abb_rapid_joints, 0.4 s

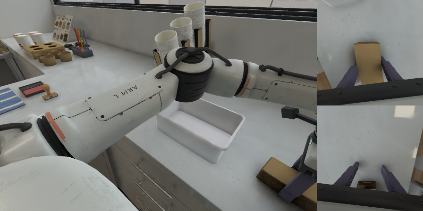R joints 118 26 -127 88 -62 69 140, 509 -165 22, 0 0 -100, -100 2 0, 75. L joints 99 -2 -101 62 103 -85 -29, 512 -42 12, 0 0 -100, 100 -2 0, 65. Torso joints 338. Base. Head 45 36. Camera 131 62 413, 57 57 -58, 71 -71 0
T_ROB_R: MoveAbsJ [118.2,26.4,-127.2,88.1,-62.4,69.5,139.6], vmax, fine, tool0;
T_ROB_R: g_MoveTo 75.0;
T_ROB_L: MoveAbsJ [98.6,-1.6,-100.8,62.0,103.0,-84.6,-29.0], vmax, fine, tool0;
T_ROB_L: g_MoveTo 65.0;
Set_torso [338.0];
Set_base [0.0,0.0,0.0];
Set_head [45.0,35.7];

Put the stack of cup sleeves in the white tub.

T_ROB_R: MoveAbsJ [118.3,26.4,-127.2,88.2,-62.4,69.5,139.7], vmax, fine, tool0;
T_ROB_L: MoveAbsJ [99.2,-1.4,-100.4,62.4,103.1,-85.2,-28.8], vmax, fine, tool0;
T_ROB_L: g_MoveTo 55.0;
